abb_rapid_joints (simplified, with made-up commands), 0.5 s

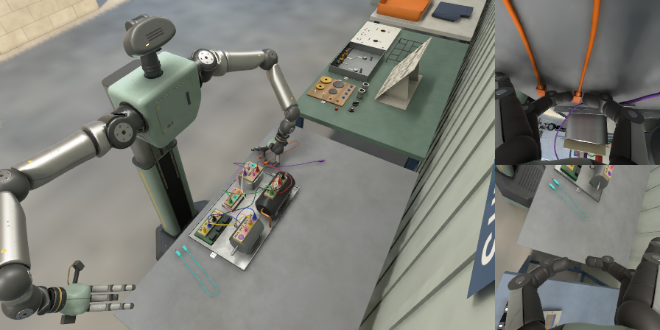R joints 22 103 -31 74 -83 49 40, 373 -613 322, 24 52 -82, 80 36 47, 22, tips 0 -20 129, 23 103 129, 0 19 131, -23 102 129. L joints 58 68 -97 96 -56 15 -84, 344 318 -3, -23 -44 -87, 94 -32 -9, 12, tips 0 16 128, 23 -101 130, 0 -14 131, -23 -103 129. Torso joints 821. Base. Camera 905 -640 1247, -38 54 -75, 84 55 -4
T_ROB_R: MoveAbsJ [22.3,103.4,-30.6,73.6,-83.2,49.1,39.8], v10, fine, tool0;
T_ROB_R: g_MoveTo 21.6;
T_ROB_R: Set_thumb [0.0,-20.2,129.1];
T_ROB_R: Set_index [23.0,102.8,129.0];
T_ROB_R: Set_middle [0.0,19.1,130.9];
T_ROB_R: Set_ring [-23.0,102.3,129.5];
T_ROB_L: MoveAbsJ [58.0,67.5,-97.1,95.9,-55.8,14.7,-83.5], v10, fine, tool0;
T_ROB_L: g_MoveTo 12.4;
T_ROB_L: Set_thumb [0.0,16.2,127.6];
T_ROB_L: Set_index [23.0,-101.2,130.4];
T_ROB_L: Set_middle [0.0,-13.9,130.6];
T_ROB_L: Set_ring [-23.0,-102.8,129.0];
Set_torso [821.0];
Set_base [0.0,0.0,0.0];

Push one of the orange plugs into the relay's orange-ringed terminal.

T_ROB_R: MoveAbsJ [22.3,103.4,-30.5,73.6,-83.2,49.1,39.9], v10, fine, tool0;
T_ROB_R: g_MoveTo 21.7;
T_ROB_R: Set_thumb [0.0,-20.3,129.0];
T_ROB_R: Set_index [23.0,102.8,129.2];
T_ROB_R: Set_middle [0.0,19.2,130.9];
T_ROB_R: Set_ring [-23.0,102.5,129.5];
T_ROB_L: MoveAbsJ [57.8,67.4,-97.2,95.7,-55.8,14.8,-83.7], v10, fine, tool0;
T_ROB_L: g_MoveTo 0.0;
T_ROB_L: Set_thumb [0.0,12.8,127.1];
T_ROB_L: Set_index [23.0,-99.1,132.5];
T_ROB_L: Set_middle [0.0,-5.9,127.3];
T_ROB_L: Set_ring [-23.0,-97.8,133.0];
